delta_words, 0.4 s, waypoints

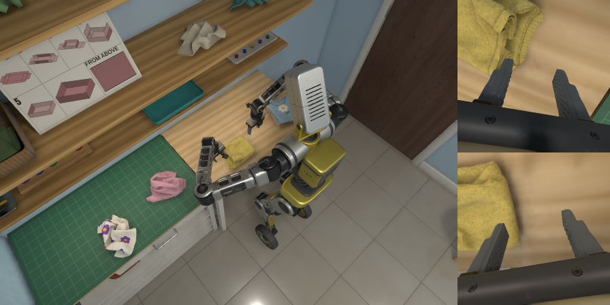R 113 1439 993, -6 100 -5, 73 8 68, 66. L -91 1417 795, 20 96 17, -74 26 -62, 49. Base. Camera 2303, -2 86 50, 100 3 0

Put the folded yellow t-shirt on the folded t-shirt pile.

R left 30 down 22 near 34 tipnear 1 cw 4 tipleft 1 L up 1 near 1 B500500500
